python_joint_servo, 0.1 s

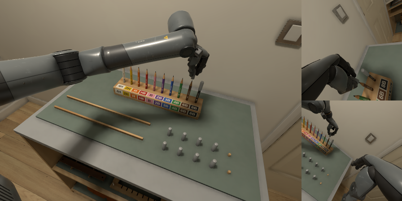R joints 51 92 -31 119 92 -66 22, 565 -279 333, 0 1 -100, 92 38 0, 96, tips 17 -13 122, 29 106 123, 6 107 125, -18 107 121. L joints 64 32 -44 76 43 -72 31, 747 86 213, 5 4 -100, -96 26 -4, 7, tips 17 -33 124, 24 -57 124, 6 -57 125, -13 -41 58. Torso joints 643. Base. Camera 209 -131 562, 56 46 -69, 66 -75 4
right.servo_j([0.888, 1.609, -0.547, 2.069, 1.603, -1.156, 0.382])
right.gripper.move(0.096)
right.move_thumb(0.017, -0.013, 0.122)
right.move_index(0.029, 0.106, 0.123)
right.move_middle(0.006, 0.107, 0.125)
right.move_ring(-0.018, 0.107, 0.121)
left.servo_j([1.109, 0.554, -0.774, 1.328, 0.746, -1.249, 0.544])
left.gripper.move(0.007)
left.move_thumb(0.017, -0.033, 0.124)
left.move_index(0.024, -0.057, 0.124)
left.move_middle(0.006, -0.057, 0.125)
left.move_ring(-0.013, -0.041, 0.058)
torso.move(0.643)
base.move(0.000, 0.000, 0.000)

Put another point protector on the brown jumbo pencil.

left.servo_j([1.104, 0.553, -0.777, 1.328, 0.741, -1.244, 0.546])
left.gripper.move(0.000)
left.move_thumb(0.017, -0.041, 0.122)
left.move_index(0.024, -0.053, 0.123)
left.move_middle(0.006, -0.054, 0.123)
